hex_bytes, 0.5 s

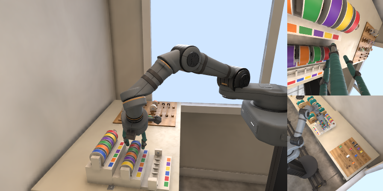R -47 474 765, -2 86 52, -73 -37 58, 64. Base. Camera 556, -1 32 95, 100 3 0

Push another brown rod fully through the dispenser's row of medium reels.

7DC8147008008008007B9800800800
